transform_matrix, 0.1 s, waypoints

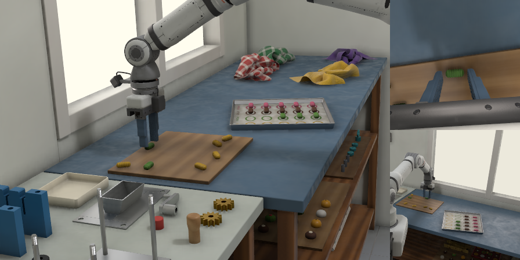R 741 -223 34, -1 1 -100, -44 -90 0, 41. Base. Camera 609 1238 490, 1 -96 -29, -100 0 -5
matrix: 0.897 -0.442 -0.006 0.741 -0.442 -0.897 0.006 -0.223 -0.008 -0.003 -1.000 0.034; gripper: 0.041
base: 0.000 0.000 0.000

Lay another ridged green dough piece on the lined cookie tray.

matrix: 0.897 -0.442 -0.005 0.741 -0.442 -0.897 0.006 -0.223 -0.007 -0.003 -1.000 0.024
base: -0.001 0.000 0.000
